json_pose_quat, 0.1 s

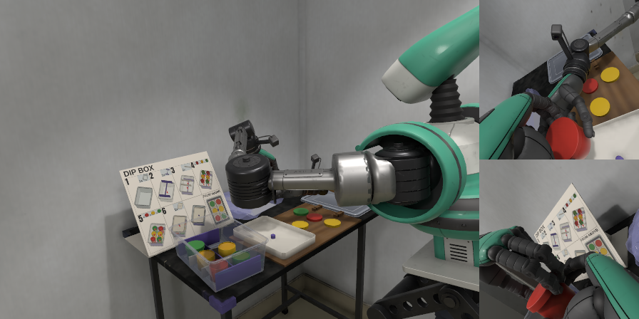R 549 80 957, -17 98 1, 98 17 1, 49, tips 15 14 125, 24 79 126, 6 77 126, -10 40 67, -22 39 60. L 550 86 984, 0 -1 -100, -21 98 -1, 53, tips 16 -14 124, 24 -82 125, 7 -81 125, -10 -43 56, -22 -41 51. Base. Camera -221 845 1341, 74 -62 -24, -65 -76 -5
{"right": {"position": [0.549, 0.080, 0.957], "rotation": [0.543, -0.451, -0.541, -0.458], "gripper": 0.049, "thumb": [0.015, 0.014, 0.125], "index": [0.024, 0.079, 0.126], "middle": [0.006, 0.077, 0.126], "ring": [-0.010, 0.040, 0.067], "little": [-0.022, 0.039, 0.060]}, "left": {"position": [0.550, 0.086, 0.984], "rotation": [0.000, -0.106, 0.994, -0.004], "gripper": 0.053, "thumb": [0.016, -0.014, 0.124], "index": [0.024, -0.082, 0.125], "middle": [0.007, -0.081, 0.125], "ring": [-0.010, -0.043, 0.056], "little": [-0.022, -0.041, 0.051]}, "base": [0.000, 0.000, 0.000]}

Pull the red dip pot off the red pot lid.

{"right": {"position": [0.548, 0.080, 0.958], "rotation": [0.543, -0.450, -0.542, -0.458], "gripper": 0.034, "thumb": [0.016, 0.027, 0.122], "index": [0.023, 0.072, 0.124], "middle": [0.006, 0.070, 0.123], "ring": [-0.010, 0.040, 0.064], "little": [-0.021, 0.039, 0.060]}, "left": {"position": [0.551, 0.086, 0.984], "rotation": [0.001, -0.107, 0.994, -0.004], "gripper": 0.038, "thumb": [0.016, -0.034, 0.121], "index": [0.023, -0.072, 0.124], "middle": [0.006, -0.071, 0.123], "little": [-0.021, -0.041, 0.052]}}
